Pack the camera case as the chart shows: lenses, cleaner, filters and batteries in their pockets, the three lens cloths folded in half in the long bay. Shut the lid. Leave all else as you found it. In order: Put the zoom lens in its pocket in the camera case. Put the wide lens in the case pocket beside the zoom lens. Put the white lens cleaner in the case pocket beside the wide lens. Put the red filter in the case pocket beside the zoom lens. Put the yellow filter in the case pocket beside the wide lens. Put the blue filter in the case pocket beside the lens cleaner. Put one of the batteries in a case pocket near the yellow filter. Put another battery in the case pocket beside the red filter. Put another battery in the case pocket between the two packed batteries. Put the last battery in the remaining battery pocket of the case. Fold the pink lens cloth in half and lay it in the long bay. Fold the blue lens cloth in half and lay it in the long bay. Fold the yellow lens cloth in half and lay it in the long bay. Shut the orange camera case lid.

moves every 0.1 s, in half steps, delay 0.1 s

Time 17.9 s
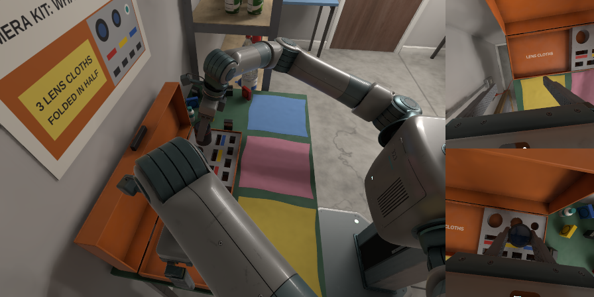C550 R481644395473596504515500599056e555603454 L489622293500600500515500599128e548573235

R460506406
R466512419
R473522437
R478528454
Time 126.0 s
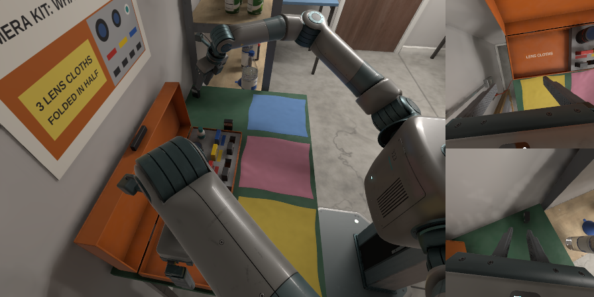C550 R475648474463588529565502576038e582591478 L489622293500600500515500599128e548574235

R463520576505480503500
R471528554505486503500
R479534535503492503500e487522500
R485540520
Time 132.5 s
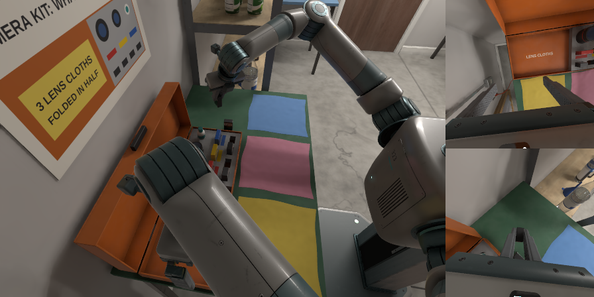C550 R495644444479587545591500541019e577579467 L489622293500600500515500599128e548574235

R534496386500534500500
R526498382500532500500
R519500380499532498500e441484398
R516500379499532498500
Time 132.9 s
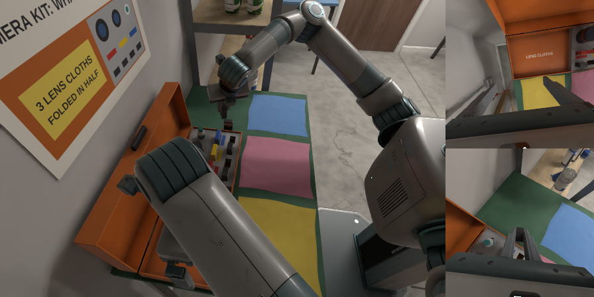C550 R500643426488587548597500523019e570576455 L489622293500600500515500599128e548574235

R514498381499532498500
R514498381500530500500e456484384
R514498381500530500500e464478378
R514500381500530500500e468484377
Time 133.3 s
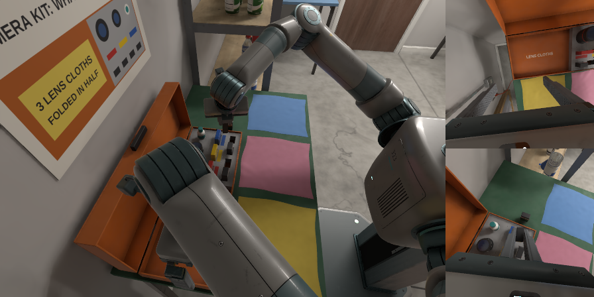C550 R502644407497587550600500506019e562573438 L489622293500600500515500599128e548574235

R514502386500530500500e468498387
R514506396500526500500e469510401
R510514417500522500500
R510522438498516501500
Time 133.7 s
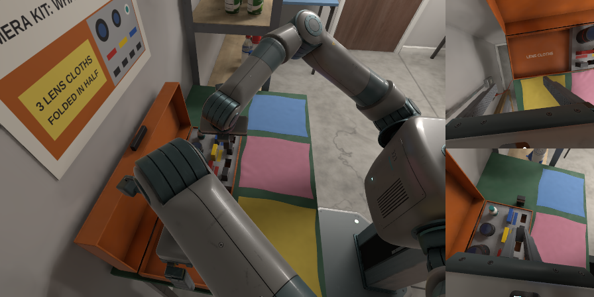C550 R504644389505586550600499490019e557571420 L489622292500600500515500599128e548574235

R506532462
R505538481
R504538492
R504534499
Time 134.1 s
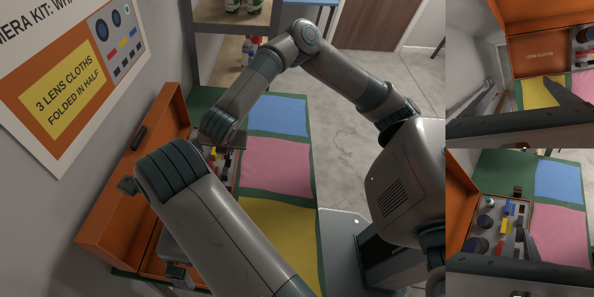C550 R505649382508587549599500485019e554574413 L489622293500600500515500599128e548574235

R503528500
R501520502
R501510502
hold
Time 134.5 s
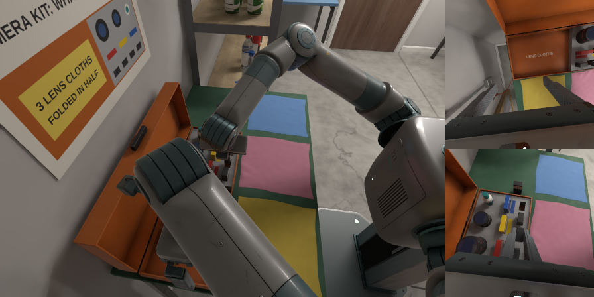C550 R505654382508587549599500485019e553576413 L489622293500600500515500599128e548574235

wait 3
R503498503
hold
R502500506
hold
R503498503
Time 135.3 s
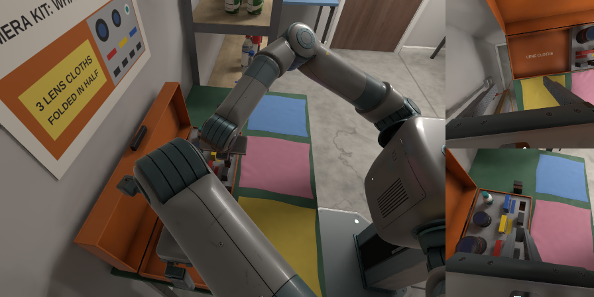C550 R505654382508587549599500485019e553576414 L489622293500600500515500599128e548574235

hold
hold
R503500500
R503502500
R503506500
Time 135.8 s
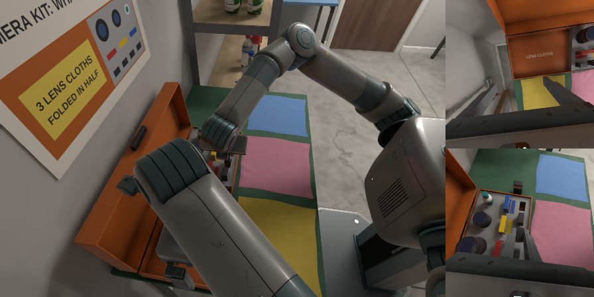C550 R505654382508587549599500485019e553576414 L489622293500600500515500599128e548574235

R503510500
R503512500
R503514500
R503514500
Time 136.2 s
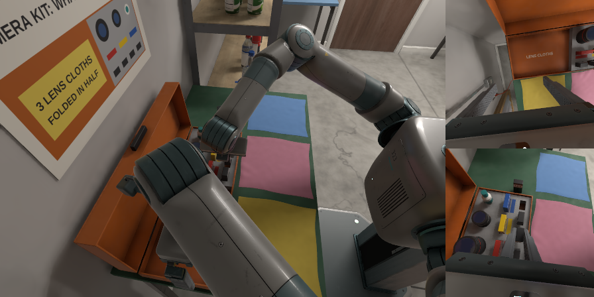C550 R505656382508587549599500485019e552577414 L489622293500600500515500599128e548574235

R503514500
R504514502
R503514503
R503514503
